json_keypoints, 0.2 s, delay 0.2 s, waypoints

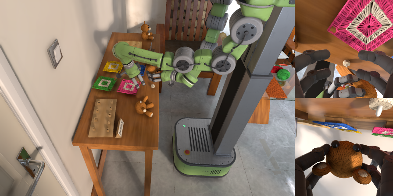R 440 -43 877, 83 -52 -21, 49 85 -18, 44, tips 20 -29 145, 18 31 145, -18 31 144, -18 -30 145. L 512 55 860, -31 -15 -94, 46 -89 0, 43, tips 18 30 131, 18 -29 130, -18 -30 130, -18 30 130. Base. Camera 430 984 1643, 2 -72 -70, -100 -5 2
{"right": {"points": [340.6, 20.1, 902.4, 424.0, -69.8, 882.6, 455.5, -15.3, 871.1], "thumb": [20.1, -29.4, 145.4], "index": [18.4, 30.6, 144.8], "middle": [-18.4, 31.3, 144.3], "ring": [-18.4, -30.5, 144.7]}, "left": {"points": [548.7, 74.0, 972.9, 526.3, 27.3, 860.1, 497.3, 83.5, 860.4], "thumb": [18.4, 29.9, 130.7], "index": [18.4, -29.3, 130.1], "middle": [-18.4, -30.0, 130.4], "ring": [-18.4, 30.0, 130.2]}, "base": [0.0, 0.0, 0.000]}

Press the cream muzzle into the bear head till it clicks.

{"right": {"points": [328.2, 66.1, 878.0, 412.3, -20.1, 855.7, 437.5, 20.5, 847.1], "thumb": [17.8, 12.7, 123.4], "index": [19.4, -28.4, 106.8], "middle": [-17.4, -27.9, 100.3], "ring": [-17.4, 28.5, 101.7]}, "left": {"points": [549.8, 75.6, 973.4, 527.8, 28.8, 860.5, 498.4, 85.3, 860.8], "index": [18.4, -29.6, 130.2], "middle": [-18.4, -29.6, 130.4], "ring": [-18.4, 29.5, 130.3]}, "base": [-0.4, 0.0, 0.000]}
